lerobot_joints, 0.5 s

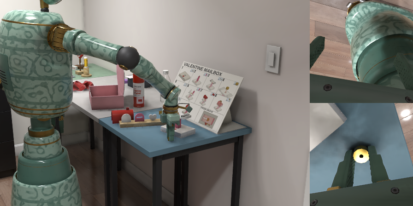R joints 80 65 -114 77 108 -60 44, 429 -495 796, 0 0 -100, -27 -96 0, 23. L joints -34 6 -21 121 21 -99 51, 140 158 704, 0 0 -100, 0 -100 0, 110. Torso joints 358. Base. Camera -628 -1951 1484, 53 80 -28, 83 -55 0
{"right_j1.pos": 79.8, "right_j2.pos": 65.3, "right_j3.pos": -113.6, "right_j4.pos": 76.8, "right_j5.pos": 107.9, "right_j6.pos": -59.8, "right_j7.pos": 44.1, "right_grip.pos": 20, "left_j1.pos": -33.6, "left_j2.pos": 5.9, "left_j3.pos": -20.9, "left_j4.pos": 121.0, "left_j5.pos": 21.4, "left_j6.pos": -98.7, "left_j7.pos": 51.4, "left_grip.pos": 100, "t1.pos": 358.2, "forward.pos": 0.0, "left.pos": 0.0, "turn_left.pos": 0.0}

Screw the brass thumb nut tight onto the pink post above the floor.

{"right_j1.pos": 82.4, "right_j2.pos": 67.3, "right_j3.pos": -113.2, "right_j4.pos": 79.8, "right_j5.pos": 107.9, "right_j6.pos": -63.1, "right_j7.pos": 46.0, "right_grip.pos": 0, "left_j1.pos": -33.6, "left_j2.pos": 6.0, "left_j3.pos": -20.9, "left_j4.pos": 121.0, "left_j5.pos": 21.4, "left_j6.pos": -98.7, "left_j7.pos": 51.4, "left_grip.pos": 100, "t1.pos": 358.0, "forward.pos": 0.1, "left.pos": 0.1, "turn_left.pos": 0.0}
